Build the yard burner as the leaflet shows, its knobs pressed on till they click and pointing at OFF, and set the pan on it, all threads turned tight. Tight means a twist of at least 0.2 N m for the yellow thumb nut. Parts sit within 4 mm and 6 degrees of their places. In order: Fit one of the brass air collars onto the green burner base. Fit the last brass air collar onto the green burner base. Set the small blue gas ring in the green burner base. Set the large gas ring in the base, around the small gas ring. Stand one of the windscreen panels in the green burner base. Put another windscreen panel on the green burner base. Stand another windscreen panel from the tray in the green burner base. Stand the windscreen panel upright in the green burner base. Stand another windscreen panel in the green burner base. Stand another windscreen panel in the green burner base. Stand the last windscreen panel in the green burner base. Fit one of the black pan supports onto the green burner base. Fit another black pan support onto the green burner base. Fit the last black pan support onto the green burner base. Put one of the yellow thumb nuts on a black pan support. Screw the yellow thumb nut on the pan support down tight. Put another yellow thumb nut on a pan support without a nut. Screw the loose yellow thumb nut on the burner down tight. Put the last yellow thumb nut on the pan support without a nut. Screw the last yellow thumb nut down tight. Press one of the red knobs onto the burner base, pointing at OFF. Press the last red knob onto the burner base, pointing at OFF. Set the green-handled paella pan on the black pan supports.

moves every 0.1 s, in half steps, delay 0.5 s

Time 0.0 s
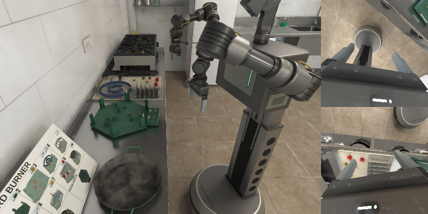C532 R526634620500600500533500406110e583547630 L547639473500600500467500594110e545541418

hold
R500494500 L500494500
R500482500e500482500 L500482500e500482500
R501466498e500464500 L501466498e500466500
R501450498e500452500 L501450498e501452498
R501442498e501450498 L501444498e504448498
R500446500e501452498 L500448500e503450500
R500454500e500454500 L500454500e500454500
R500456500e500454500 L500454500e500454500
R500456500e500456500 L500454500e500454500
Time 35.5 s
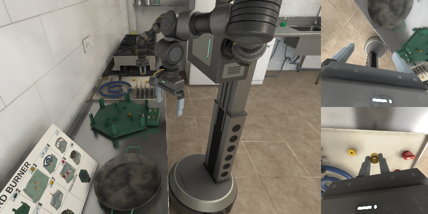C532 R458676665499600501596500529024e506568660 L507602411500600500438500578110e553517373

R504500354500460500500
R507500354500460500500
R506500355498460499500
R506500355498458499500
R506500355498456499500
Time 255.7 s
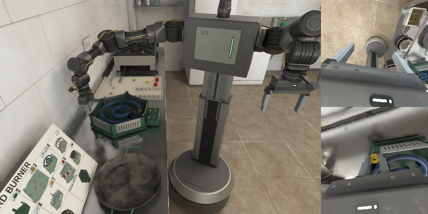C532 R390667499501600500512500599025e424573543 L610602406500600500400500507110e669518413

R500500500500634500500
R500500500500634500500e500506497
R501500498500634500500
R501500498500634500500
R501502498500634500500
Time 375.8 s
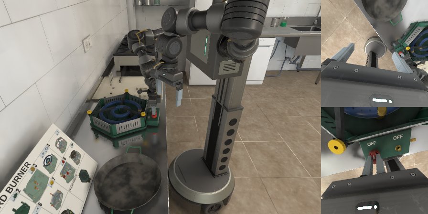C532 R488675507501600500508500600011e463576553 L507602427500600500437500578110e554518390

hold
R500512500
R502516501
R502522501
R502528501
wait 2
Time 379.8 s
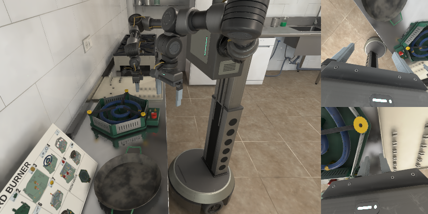C532 R456668573501600500498500600028e457563620 L507602427500600500437500578110e554519390

R550508632500492500500
R563508627500492500500
R572506619500492500500
R579508617502490501500
R580506615500490500500
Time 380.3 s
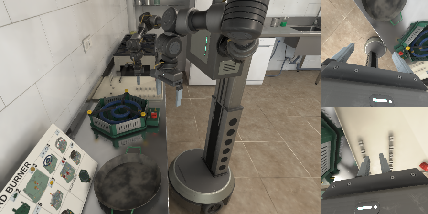C532 R456670607501600500492500600028e473565650 L507602427500600500437500578110e554519390

R578506611500492500500
R572506603500494500500
R562506586
R549506568502496501500
R535506550
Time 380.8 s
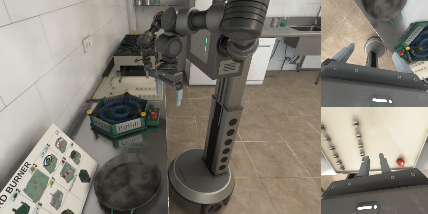C532 R472672637501600500484500599028e500566674 L507602427500600500437500578110e554519390

R524508534
R516508522
R512508514
R505508509
R504506505
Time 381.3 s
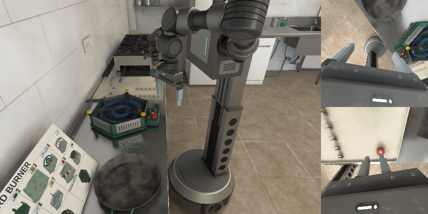C532 R487673659500600500480500598028e526566684 L508602427500600500437500578110e554519390

R502504501
R500502500
R500502500
hold
hold
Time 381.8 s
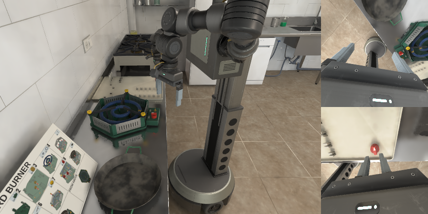C532 R490675664500600500480500598028e531565685 L507602427500600500437500578110e554518390

hold
R496518502
R492536501498500499500
R494550501
R497550500
R500542500
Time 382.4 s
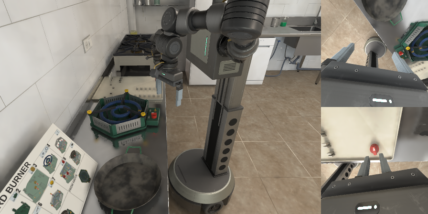C532 R490676664500600500480500598028e530565685 L507602427500600500437500578110e554518390

R500530500
R501516498
hold
hold
R497500500500500500472
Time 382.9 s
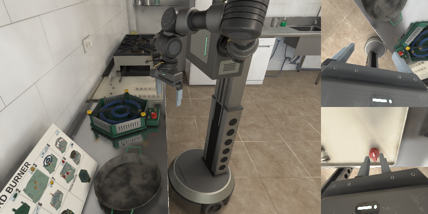C532 R489685664501600500480501598028e523567683 L507602427500600500437500578110e554518390

hold
hold
hold
hold
hold
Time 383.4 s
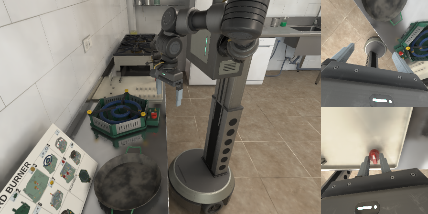C532 R489688664501600500480500598028e519568682 L507602427500600500437500578110e554518390

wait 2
R501476498
R501450498
R496422492500502500500
R487406480
R468404453500504500500
R449416422500504500500
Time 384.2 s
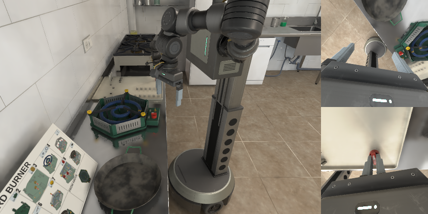C532 R489688664501600500480500598011e519568682 L507602427500600500437500578110e554518390

R431440399501504498500
R423460387501504498500
R418478381500506500500
R419490379498506499500
R423496380498506499500
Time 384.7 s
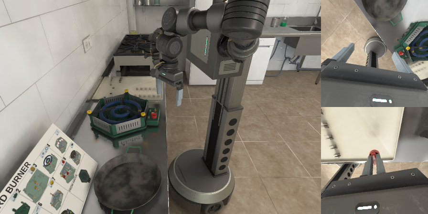C532 R486670660500600499481500598011e529565685 L508602427500600500437500578110e554518390

R427498378500506500500e377502420
R434500373499506502500e384498411
R445500369499506502500
R461498364500506500500
R478500359500508500500
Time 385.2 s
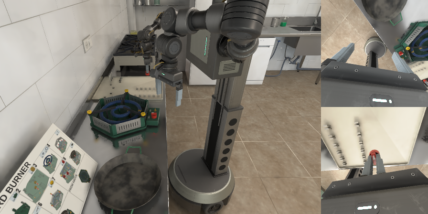C532 R469661633500600500486500599011e503566675 L507602427500600500437500578110e554518390

R498500359500508500500
R516500361500508500500e431506383
R537498364500506500500e439500380
R551498368499508502500e445482372
R568500376499508502500e455488375
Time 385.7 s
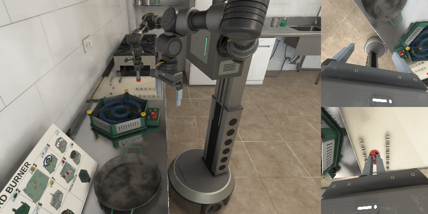C532 R454661602500600499491501600011e475567653 L507602427500600500437500578110e554519390

R579498381500508500500e465498369
R588500386498510499500e475496359
R587500390498510499500e485492352
R586502395500508500500e494498354
R581506401500508500500e506514361
